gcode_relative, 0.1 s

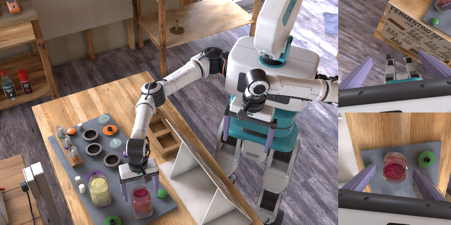R 614 -301 122, 0 0 -100, 65 -76 0, 104. L 440 18 375, 0 0 -100, 0 -100 0, 128. Base. Camera 1362 165 1374, -66 -30 -69, -41 91 -1

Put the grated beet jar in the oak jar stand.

T1 G91 G1 X0.0 Y0.0 Z-10.1
